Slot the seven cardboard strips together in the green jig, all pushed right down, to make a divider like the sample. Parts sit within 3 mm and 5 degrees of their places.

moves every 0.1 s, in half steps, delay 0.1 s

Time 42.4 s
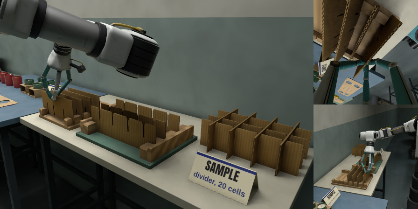C517 R399567491465589528437500422000t500493698i504504699m496504699e484516406

R507372496500496500500
R519366488500490500500
R547386473500478500500
R576418460500466500500
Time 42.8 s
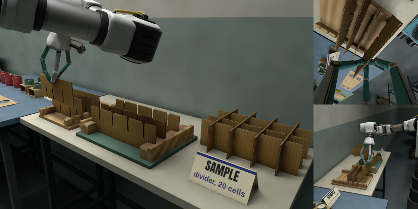C517 R401549490464589528439500421000t500493698i504504699m496504699e486507408

R598452449500456500500
R609476444500450500500i475481486
R612492442500448500500
R612498442500448500500
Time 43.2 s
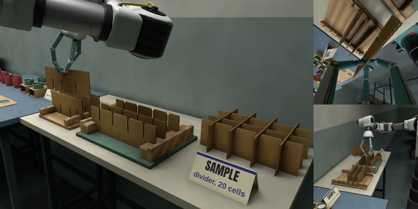C517 R415541482459589519458500409000t500492698i504503699m496503699e491503400

R611502441499448498500
R610502442499448498500m524481486
R611500443499448498500
R611500443500448500500
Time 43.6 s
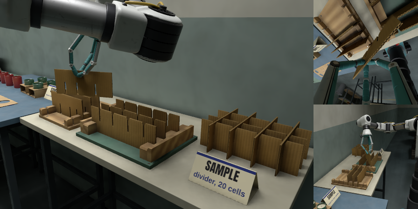C517 R433542473456589508484500401000t500492698i504503699m496503699e496504390

R611500443500448500500i473484485m527484485
R610500442500448500500
R610500442499448498500e517458466
R610500442499448498500e518440465
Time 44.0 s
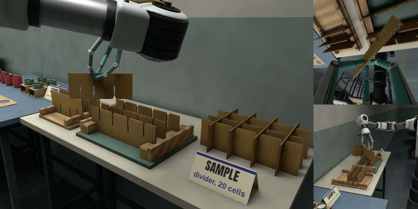C517 R450542463455589496511501401000t500493698i504504699m496504699e498502383

R610500442499448498500e519424467
R610500442500448500500e516420469
R610500442500448500500e513416471
R610498442500448500500e509422476
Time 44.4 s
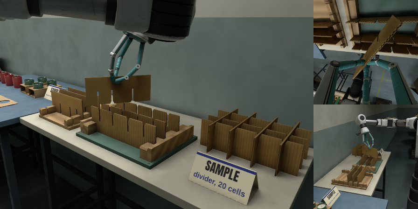C517 R467543453458589483538500407000t500493698i504504699m496504699e501492378

R609500440499448498500e505424485
R607498441499448498500e501428483
R604500443499450498500e499436487
R597498447502452499500e499446491
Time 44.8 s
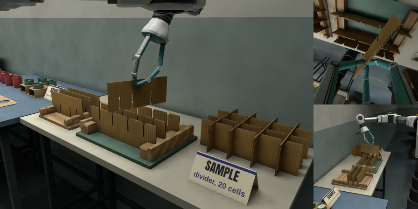C517 R485543444464589472561500421000t500493698i504504699m496504699e502480375

R577498457500462500500e498462492
R557498467500470500500e498470497
R534498479e498482497
Re498490497
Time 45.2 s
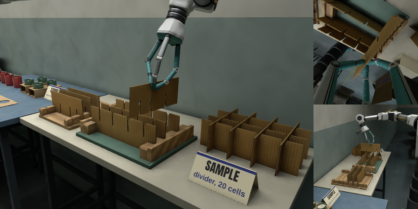C517 R497543436470589466576501435000t500493698i504504699m496504699e502473374

R504498495501496497500
hold
hold
hold
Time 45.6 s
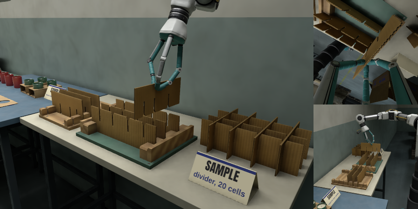C517 R499543436472589465577500437000t500493698i504504699m496504699e501471373

R494510499499500498500
R491522496500498496500
R491534496
R493542497
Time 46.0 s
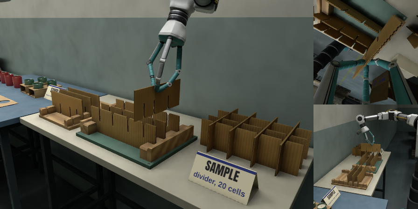C517 R499545435473590465578499437000t500493698i504504699m496504699e501472373

R496554498499500498500
R497562499
R497560499
R497554499
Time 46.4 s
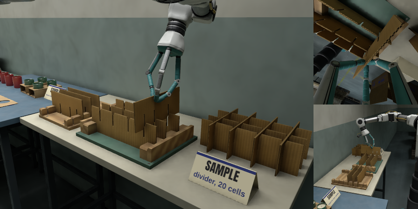C517 R498552435474590465578498437000t500493698i504504699m496504699e502475373

R497550499
R497546499
R496542498
R496538498
